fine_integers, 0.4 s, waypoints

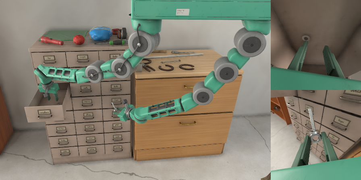R 294 396 610, 68 67 -29, 73 -60 32, 30. L 326 808 678, 33 -1 -94, 15 99 5, 43. Base. Camera -991 304 1416, 89 -3 -45, -2 -100 1
29410,39575,60998,-19829,-12368,-16876,3049,32640,80809,67801,2232,27997,284,4324,0,0,0

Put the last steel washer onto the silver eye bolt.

29394,39550,60996,-19828,-12368,-16877,1966,32577,79111,68000,8983,28643,209,3314,-1,-4,0
